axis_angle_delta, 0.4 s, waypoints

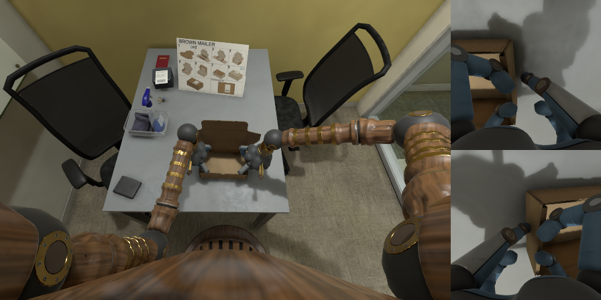R 513 -115 41, 1 25 -97, 73 65 18, 14, tips 0 1 178, 34 1 132, 0 34 132, -34 0 133. L 523 158 46, 0 2 -100, -68 73 1, 14, tips 0 0 179, 34 0 128, 0 -34 128, -35 0 132. Base. Head 1 62. Camera 95 -2 1005, 47 1 -88, 2 -100 0

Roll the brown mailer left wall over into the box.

right position: -0.1 -0.5 0.3; rotation: -1.00 0.08 0.00 5.9; gripper: 1.0; thumb: 0.0 0.2 -0.1; index: 0.0 0.0 0.4; middle: 0.0 -0.2 0.2; ring: 0.1 0.0 0.0
left position: -0.1 0.3 -0.3; rotation: 0.98 0.16 0.15 1.3; gripper: 1.5; thumb: 0.0 0.0 0.0; index: -0.1 0.0 0.6; middle: -0.1 -0.1 0.8; ring: 0.0 0.0 0.0
base: 0.0 0.0 0.0
head: 0.1 0.0
